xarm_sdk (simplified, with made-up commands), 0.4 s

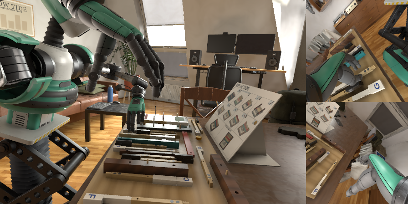R 418 -384 304, 1 0 -100, 100 -1 1, 96, tips 15 -12 123, 21 106 124, 4 106 125, -13 107 122, -28 104 102. L 363 120 54, 0 -5 -100, -1 100 -5, 19, tips 15 -30 125, 24 -63 125, 7 -64 126, -10 -40 66, -21 -39 60. Base. Camera 486 -734 352, -4 98 -20, 100 5 5
right.set_servo_cartesian([417.6, -383.8, 304.5, 179.3, -0.2, 89.6])
right.set_gripper_position(850)
right.move_thumb(15.0, -12.0, 123.1)
right.move_index(21.1, 105.7, 124.2)
right.move_middle(4.0, 106.3, 125.3)
right.move_ring(-12.5, 106.7, 121.6)
right.move_little(-28.1, 104.4, 102.2)
left.set_servo_cartesian([363.5, 120.4, 54.2, -176.9, -0.1, -179.5])
left.set_gripper_position(168)
left.move_thumb(14.7, -29.6, 124.7)
left.move_index(23.9, -63.4, 125.4)
left.move_middle(6.6, -63.7, 125.7)
left.move_ring(-9.6, -40.4, 66.3)
left.move_little(-21.5, -39.1, 59.8)
base.move(0.0, 0.0, 0.0)

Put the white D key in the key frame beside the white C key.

right.set_servo_cartesian([417.8, -383.6, 304.5, 179.3, -0.2, 89.6])
right.move_thumb(14.9, -12.0, 123.1)
left.set_servo_cartesian([365.4, 122.0, 32.5, -176.6, 0.2, -179.5])
left.set_gripper_position(169)
left.move_index(23.9, -63.0, 125.4)
left.move_ring(-9.6, -40.4, 66.4)
left.move_little(-21.3, -39.1, 59.8)
